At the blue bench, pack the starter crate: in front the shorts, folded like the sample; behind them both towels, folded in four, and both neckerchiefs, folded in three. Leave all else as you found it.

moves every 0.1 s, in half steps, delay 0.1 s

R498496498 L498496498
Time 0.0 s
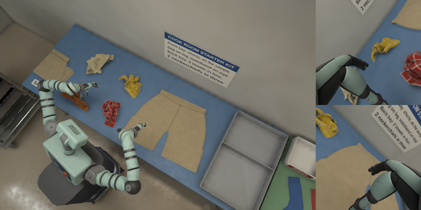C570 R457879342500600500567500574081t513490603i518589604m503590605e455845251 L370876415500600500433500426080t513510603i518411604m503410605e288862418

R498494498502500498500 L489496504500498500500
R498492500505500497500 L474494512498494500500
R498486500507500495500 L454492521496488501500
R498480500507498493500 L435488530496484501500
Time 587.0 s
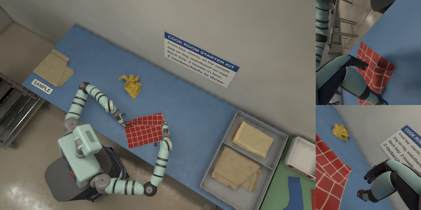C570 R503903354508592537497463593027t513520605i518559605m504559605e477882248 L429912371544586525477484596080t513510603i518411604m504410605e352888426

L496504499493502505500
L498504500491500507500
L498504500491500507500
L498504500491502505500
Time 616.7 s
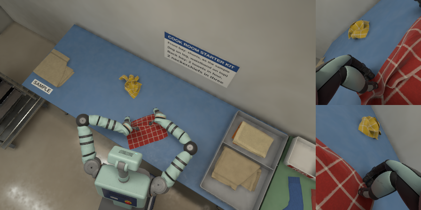C570 R485924384501600498475502597011t513526605i517550605m503548606e543872310 L434924368501600498521498402007t513473605i518451607m504454606e367856352

Rt500507499i500495500m501494499 Lt500497499i500505499m500505500
R501500496i500495500m500494500 L501502496m500506499
R503500496t500505500i500495500m500494499 L501502496t500496499i500502500m500503499
R503500494t500505500i500495499m500493499 L499502494t502483494i499510496m500505496
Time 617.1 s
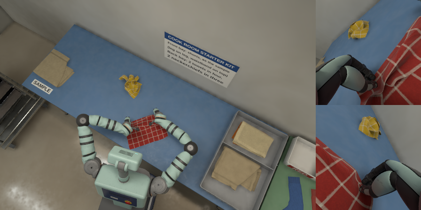C570 R485924384501600498475502597002t513531605i518545606m503544606e543872309 L434924367500600498521498402002t512471605i518456606m503457606e368856352

Rt500505500i500494499 Lt504471487i498518491m501509494
R501502494t499506500 L501502494t505464479i497523486m501513492
Rt499508499i500496499m500498499 Lt505468481i498519488
Rt499509499 Li498517489
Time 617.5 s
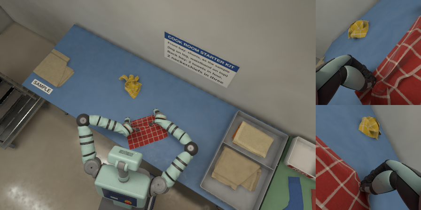C570 R486924383501600499475502597000t513532606i518541605m503542607e544872309 L434925366500600498521498402000t512465603i518462603m504457605e368856352

Rt501517493i499491496m501492496
Rt503530486i497482491m502486493
Rt505540477i496476485m502483490
Ri496476486
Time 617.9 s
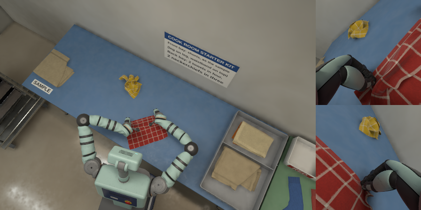C570 R486924383501600498475502597000t511540604i518540605m503538605e544872309 L434925366500600498521498402000t512464603i517463603m504457605e368856352

Rt506532481i496479487m502489493
hold
hold
hold
